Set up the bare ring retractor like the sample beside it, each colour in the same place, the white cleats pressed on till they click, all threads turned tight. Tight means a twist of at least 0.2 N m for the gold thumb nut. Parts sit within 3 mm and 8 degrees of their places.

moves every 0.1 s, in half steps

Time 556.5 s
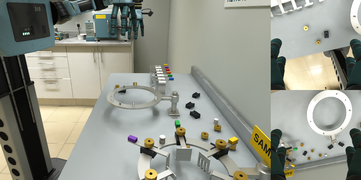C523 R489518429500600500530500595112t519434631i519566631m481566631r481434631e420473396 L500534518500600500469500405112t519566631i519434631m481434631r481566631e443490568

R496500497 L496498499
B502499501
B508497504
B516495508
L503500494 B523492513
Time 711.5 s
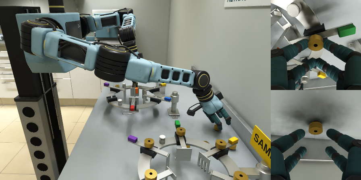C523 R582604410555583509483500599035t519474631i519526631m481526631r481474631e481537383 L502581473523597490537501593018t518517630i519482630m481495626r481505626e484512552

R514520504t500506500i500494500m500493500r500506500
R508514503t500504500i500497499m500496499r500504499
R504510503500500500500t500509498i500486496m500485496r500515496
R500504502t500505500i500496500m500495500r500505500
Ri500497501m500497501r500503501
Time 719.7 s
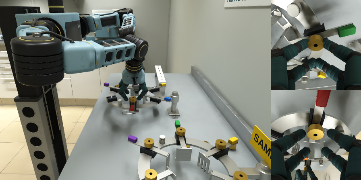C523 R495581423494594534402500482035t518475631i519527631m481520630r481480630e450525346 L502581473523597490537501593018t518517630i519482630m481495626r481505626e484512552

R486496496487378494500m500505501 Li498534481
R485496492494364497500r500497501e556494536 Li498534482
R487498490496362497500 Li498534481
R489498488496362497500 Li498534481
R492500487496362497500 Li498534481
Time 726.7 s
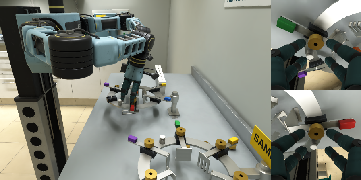C523 R492581420476597502489500401034t519475631i519525631m481524631r481475631e463525355 L494581472480597487554500416034t519525631i519475631m481475631r481525631e485518552

R502498486500382500500 L512498489500356500500
R502498486500382500500 L513498494498356500500
R506498489500382500500 L515498496498358500500
R508498489498382500500 L516498500498358500500
R509500491498382500500 L516498502498356502500
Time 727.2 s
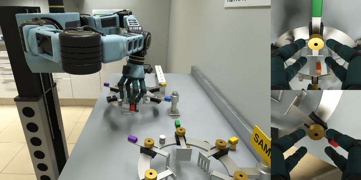C523 R493580416484597483571499430034t519475631i519525631m481524631r481475631e467524358 L498581470502597476600499508034t519525631i519475631m481475631r481525631e482514557

R509500493498382502500t500505500i500495500m500495500r500506500 L513500508498356502500t500494500i500505500m500505501r500495500
R511502495500382502500i500490500r500510500e502490500 L511502510500356500500t500490500m500509501
R512504498500388502500t500505500m500495500r500505500 L509504511500364500500t500495500i500505500m500504500r500495500e513484467
R508502499500420500500t500505500i500496500m500495500r500505500 L507504509500404500500t499500500i500505500m500505500r500495500
Rt500501500i500502500m500495500r500503500 L501502504500450500500t500501500i500501500m500504500r500495500
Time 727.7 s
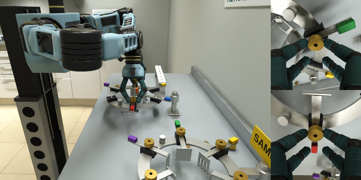C523 R497581415501597475600500506023t519480631i519519631m481519631r481482631e467522358 L502581472521597489547500588024t519520631i519480631m481481631r481520631e484511552

Rt500507497i500489496m500490496r500511496 Lt500492498i500510497m500510497r500491497
Rt500520491i500468484m500471485r500529485 Lt500478491i500530485m500528485r500472486
Rt500531482i500454467m500459469r500541468 Lt500467481i500544469m500541469r500459470
R498500502500508500500t500533480i500453462m500464470r500536469 L498498500500508500500t500467480i500545466m500535471r500465472
R492498501500542500500t500533480i500453462m500467472r500533471 L493498495500550500500t500470483i500542470m500528478r500471478
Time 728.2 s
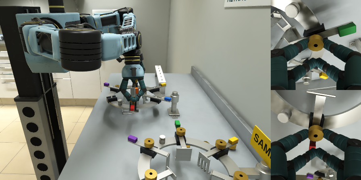C523 R497581415503597475599500510018t519483630i519517630m481505626r481496626e466522358 L502582472522597490541500591018t518517630i519483631m481496626r481505626e484510552

R488498502500582500500m500467472 L489498490500596500500t500471484i500542471m500527479r500472479
R485498504500610500500 L485498490498630500500t500472484i500541471r500473479
R483498508500620498500 L483498492498642500500e491514523
R484498510500624498500 L480498495498644500500
R486498512500624498500 L478498497500646498500
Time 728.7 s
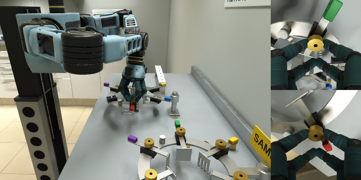C523 R494581416486597480580499440018t518483630i519517630m481505626r481496626e467524358 L499582470506597477597501526018t518517630i519482631m481496626r481506626e482513557

R488498514500624500500e489500488 L479498503500646498500
R490498515500624500500 L479498507500646500500t500471484i500542470r500472479
R494498517502624500500 L482498510500646500500
R496498518502624500500 L484498514498646500500
R499498518500624498500 L488498516498646500500
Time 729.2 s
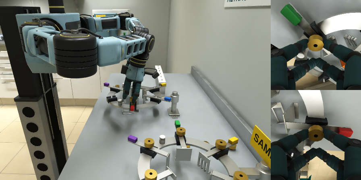C523 R492581419476597500498500400018t519483630i519517630m481505626r481496626e463525355 L495582471482597484567501426018t518516630i519482631m481496626r481506626e484518553

R501498518500624500500 L491498519498646500500e516502460
R504498517500624500500 L495498520500646500500
R506498515500624498500e469494477 L499498520500646498500
R508498513500624498500 L503498519500646498500
R511498512500622498500 L505498519498646500500
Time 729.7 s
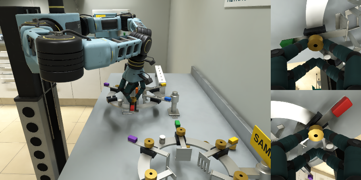C523 R494581422487597519418500443018t519483630i519517630m481505626r481496626e457525350 L494582475477597509464500407018t518517630i519482631m481496626r481506626e488518544

R513498508502622500500 L510498516498646500500
R513498506502624500500 L512498512500646500500
R514498504500624498500 L515498508500646498500
R512498500500624498500 L516498504500646500500
R512498498500624498500 L516498500498646500500e498482500
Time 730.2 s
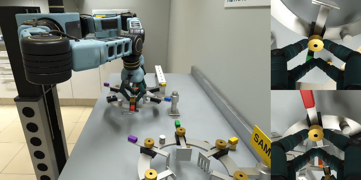C523 R498581423508597522405500532018t519483630i519517630m481505626r481496626e451525347 L497582478498597525400500490018t518517630i519482631m481496626r481506626e489517540

R511498495500624498500t500532481i500452461e506492503 L517498496498646500500
R509498493500624498500 L515498492498646500500
R507498491500624498500t500526487i500460474m500473480r500527480 L514498490500646500500t500478489i500534480m500521485r500478485
R506500489500624498500t500509497i500485494m500490495r500510495 L510498487500646500500t500492497i500513495m500508496r500492496
R502500488500618500500t500499500i500501500m500501500r500499500 L506498485498638500500t500501500i500499500m500499500r500501500
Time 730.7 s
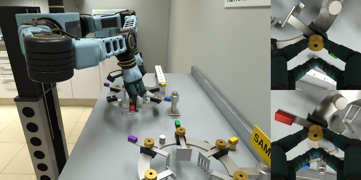C523 R500581420523597507470500595019t519482630i519517630m481506626r481496626e454525348 L502582476520597514446499584019t518517630i519482631m481495626r481506626e487514544

R501500492498582500500t500497500i500504500m500503500r500497500 L501498490498598500500t500503500i500497500m500497500r500503500
R501500496498544500500t500496500i500505500m500504500r500496500 Lt500504500i500495500m500496500r500505500
Rt500494500i500507500m500512502r500487502 L498498498500516500500t500507500i500493500m500487502r500512502
R498498500t500493500i500505500m500513503r500485503 Li500493500m500485504r500513504
Rt500497501m500512504r500486504 Lt500502501i500497501m500487504r500512504
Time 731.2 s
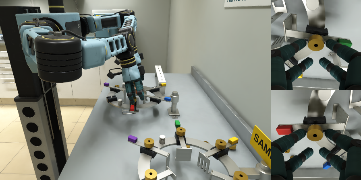C523 R501582419524597498507500600033t519474630i519524631m481516628r481485628e457525350 L502582474524597503487500599034t518525630i519475631m481485628r481516628e486514548

R498498502500492500500t500501501m500508503 L497498504500492500500m500491502r500508502
R497496508500456500500m500505502r500495502 L495496509500450500500i500501500m500495501r500505501
R496492512500418500500 L494494513500404500500m500497501
R494492513500390500500m500502500e474494484 L490496515500370500500
R492496513500380500500r500499500e476492485 L486498512500356498500
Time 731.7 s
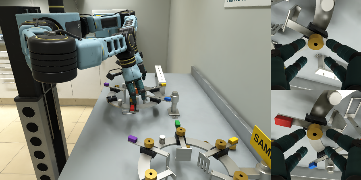C523 R500581421523597507468500595033t519475631i519525631m481524631r481476631e454525348 L501581476519597513444500583034t518525631i519475631m481476631r481524631e487514544

R490498513500376500500r500499500e483492490 L484498512500352498500
R488500512500376500500 L482500510500352500500e505506478
R484498512500374500500 L481498505500354500500e504508486
R482498510500374500500 L479498503500354500500e503512492
R483498506500374500500 L480500497500354500500e499512504
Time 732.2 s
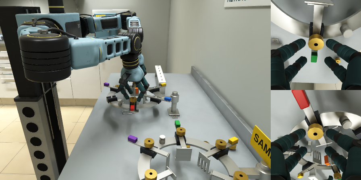C523 R497581423507597522405500530033t519475631i519525631m481525631r481475631e452524347 L497581478496597524401500486033t518525631i519475631m481475631r481524631e489516540

R483498504500376500500 L482500496500352500500
R484498500500376500500 L485500492500352500500
R484498496500376500500 L488498488500352500500
R483500494500376500500e531496521 L490500486500352500500
R485500492500376500500 L494500485500352500500
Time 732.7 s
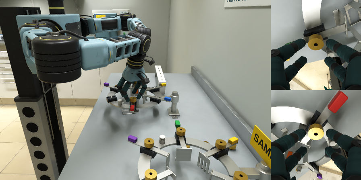C523 R494581422486597519420500440033t519475631i519525631m481525631r481475631e457525350 L494581475477597507469500405033t518525631i519475631m481475631r481525631e487518545

R489498490500374500500 L498498484500354500500
R491498489500374500500 L502498484500354500500
R494498487500376500500 L506498485500354500500
R496500485500376500500 L510498487498352500500
R498500486498376500500e527494524 L512500489498352500500
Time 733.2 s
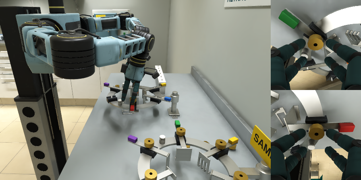C523 R492581419476597500501500400033t519475631i519525631m481525631r481475631e463525355 L495581471484597483572500430033t518525631i519475631m481475631r481525631e484517553

R502498486498376500500e525490524 L513500494498352500500
R506498487498376500500 L514498498498352502500
R508498489500376500500 L514498500498352502500
R509500491500376502500 L516498504498354502500
R511500491500376502500t500505500i500495500m500495500r500505500 L515500508500354500500t500494500i500506500m500505500r500495500e504474482
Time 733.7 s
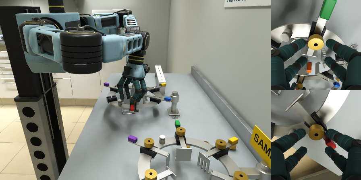C523 R494581416487597480582500443033t519475631i519525631m481525631r481475631e467524358 L499581470508597477594500534033t518525631i519475631m481475631r481525631e482513557

R513502494498376500500i500490501 L512502512500352500500i500510500r500491500
R512504498500382500500t500505500m500495500r500505500e495488493 L508504513500360500500t500494500i500505500m500505500r500496500
R508502499500418500500t500505500i500496500m500495500r500505500e497490495 L505502509500400500500t500495500i500499500m500505500r500496500
R502500500500458500500t499500500i500501499m500495500r500505500 Lt500499500i500499500m500505500r500496500
Rt500502500i500496499m500499500r500501500 Lt500492497i500513496m500510497r500489497
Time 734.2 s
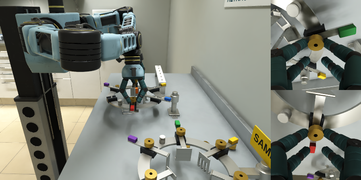C523 R497581415503597476599500512023t519481632i519519632m481518631r481482631e466522358 L502582473523597492535500594024t518519632i519479631m481482631r481518631e484510551

Rt500514494i500475490m500481492r500519492 Lt500478490i500533484m500529485r500471485
Rt500528486i500458475m500464478r500536477 Lt500468481i500546469m500540470r500460470
Rt500535478i500451461m500457465r500543465 Li500544469m500532475r500468475
Rt500532481i500454465m500470476r500530476 Lt500472484i500541473m500526481r500475481
Rt500531483i500455468m500472479r500528479 Lt501474486i500539475m500524483r500476483
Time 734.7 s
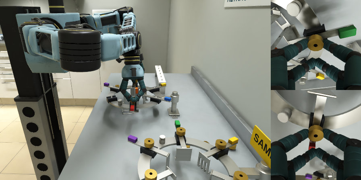C523 R497581415504597476599499513018t519483630i519517631m481505626r481495626e466522358 L502582473522597492534500594018t518516630i519482631m481495626r481504626e484510551

Rt500529484i500456469m500473480r500527480 Lm500523484r500477484
Ri500456470m500473481r500527481 Lt500475487i500538476
Rt500528485i500457471m500474482r500526482
hold
Ri500458472m500475482r500525482
Rt499527486i500458473m500476483r500525483
R494496501500522500500t499526487i500459474m500476484r500524484 L494498497500526500500m500522485r500478485
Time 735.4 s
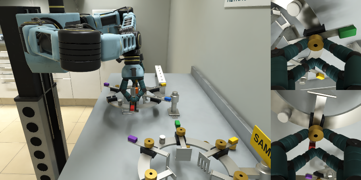C523 R497581415504597476599499512018t519483630i519517631m481505626r481495626e466522358 L502582473522597492534500594018t518517630i519482631m481495626r481504626e484510551

R488498500500562500500 L491498493500574500500
R484498502500598500500t500526487i500460474m500477484r500523484 L487498490500616500500
R483498504500618500500i500460475m500477485r500523485 L483498490500638500500
R483498508500622500500t501525488m500478485 L481498491500646498500e493516521
R482498510500624500500i500461476r500522485 L478498495498648500500e496514512
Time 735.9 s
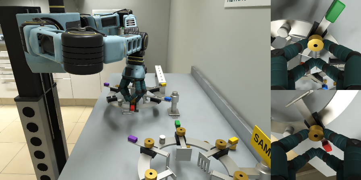C523 R494581416486597480581499441018t519483630i519517631m481505626r481495626e467524358 L499582470508597478595500532018t518516630i519482631m481495626r481505626e482513556

R484498512500624500500 L478498499498648500500e502518500
R488498514500624500500 L479498505500646500500
R490498517500624500500 L481500507500648498500
R494498517502624498500t499524489m500479486r500522486e478498481 L482500512500648500500
R496498518502624498500 L484498516498648500500
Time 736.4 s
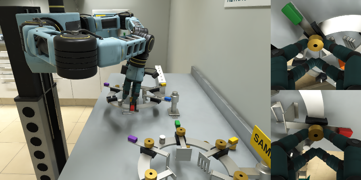C523 R492581419477597500500499400018t519483630i519517631m481505626r481495626e464525356 L495582471483597484570501429018t518516630i519482631m481495626r481505626e484517554

R499498518502624500500 L487498518498648500500
R502498516500624500500 L491500521498648500500
R504498517500624500500i500462478m500479487r500521487 L497500522500648498500
R506498515500622498500t500524489m500480487 L501500520500648498500e515496454
R508498513502624498500i499463478r500520487 L505500519500648500500e512492459
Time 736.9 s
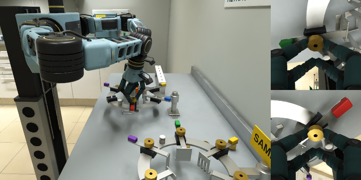C523 R494582422486597519419500441018t519482631i519517631m481505626r481495627e457525351 L494582475477597508467500406018t518516630i519482631m481495626r481505626e487519545

R511498510502624498500t500524489 L508500517500646500500t501475487i500539475m500523484r500477484e509490465
R511498508502624500500t500523489i499464479m500481488r500520488 L512500516500646500500
R511498506500624500500 L514500512500648500500
R512498502500624498500 L517500508500648500500
R512498500500624498500 L518500502500648500500
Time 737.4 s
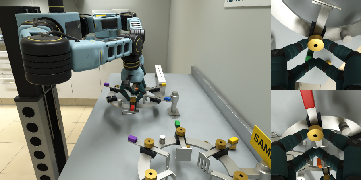C523 R497582423507597522405500531018t519482631i519517631m481505626r481495627e452525347 L497582478497597524401500488018t519517630i519482631m481495626r481505626e489517540

R511498495500624498500e500492500 L518500499498648500500
R511498493500624498500t500524489i499463478m500480487r500520487 L517500494498648500500e494482513
R509498491500624498500 L514500490498648500500e493484521
R506498489500624498500t500513495i500480491m500489494r500511494 L510500487500648498500t500486495i500522490m500513493r500487493
R504498488500624498500t500499500i500499500m500501500r500500501 L508500483500648498500t500501500i500501500m500499500r500499500
